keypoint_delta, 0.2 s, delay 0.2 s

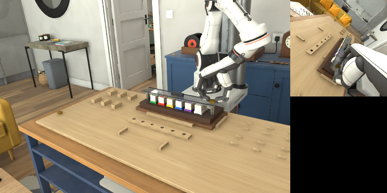R 242 415 927, -1 100 -1, -82 0 57, 7, tips 24 46 154, 26 85 157, 9 62 94, -14 58 84, -30 57 76. Base. Camera 1358, -3 37 93, 100 7 0

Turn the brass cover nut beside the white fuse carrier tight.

R502502496481500499522500508t501509496i502490495m500502495r499501496l500502496 B500500500
